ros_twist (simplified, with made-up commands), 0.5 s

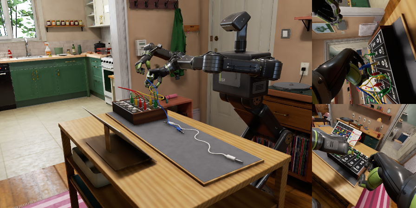R 447 -357 199, 6 41 -91, 94 28 19, 13, tips 17 27 106, 17 67 107, 6 44 75, -10 40 66, -21 39 60. L 515 -192 157, 69 37 -63, -52 85 -7, 2, tips 19 -34 106, 18 -56 108, 7 -45 62, -10 -43 56, -22 -42 51. Base. Camera 1173 1028 450, -48 -84 -27, -86 50 -3

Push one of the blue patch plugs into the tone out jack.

right_twist: {linear: {x: -0.002, y: 0.000, z: 0.000}, angular: {x: 0.00, y: 0.00, z: 0.00}}
right_gripper: {position: 0.013}
right_thumb: {thumb_x: 0.000, thumb_y: 0.000, thumb_z: 0.000}
right_index: {index_x: 0.000, index_y: 0.000, index_z: 0.000}
right_middle: {middle_x: 0.000, middle_y: 0.000, middle_z: 0.000}
right_ring: {ring_x: 0.000, ring_y: 0.000, ring_z: 0.000}
right_little: {little_x: 0.000, little_y: 0.000, little_z: 0.000}
left_twist: {linear: {x: 0.050, y: 0.000, z: -0.044}, angular: {x: 0.24, y: -0.17, z: -0.14}}
left_gripper: {position: 0.000}
left_thumb: {thumb_x: -0.001, thumb_y: 0.015, thumb_z: 0.008}
left_index: {index_x: -0.003, index_y: -0.012, index_z: 0.008}
left_middle: {middle_x: 0.000, middle_y: 0.000, middle_z: 0.000}
left_ring: {ring_x: 0.000, ring_y: 0.000, ring_z: 0.000}
left_little: {little_x: 0.000, little_y: 0.000, little_z: 0.000}
cmd_vel: {linear: {x: 0.000, y: 0.000}, angular: {z: 0.000}}
